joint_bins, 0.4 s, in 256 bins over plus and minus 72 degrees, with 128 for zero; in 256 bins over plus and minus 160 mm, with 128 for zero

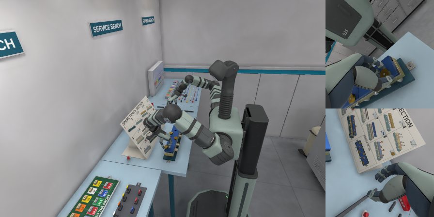R joints 165 82 39 113 72 -15 -81, 433 -371 146, 0 0 -100, 90 43 0, 32, tips 13 17 105, 20 61 105, 5 62 105, -8 34 55. L joints 134 2 32 94 1 -75 -140, 389 39 83, 0 0 -100, 98 21 0, 15, tips 25 -24 104, 22 -57 106, 3 -46 104, -8 -36 47. Torso joints 672. Base. Camera 143 886 842, 25 -84 -48, -97 -25 -6

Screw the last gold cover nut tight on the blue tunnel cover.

128 128 128 128 128 128 128 101 128 128 128 128 128 128 128 128 128 128 128 128 128 128 128 128 128 128 128 118 121 137 129 127 122 127 128 113 129 128 129 133 128 128 128 128
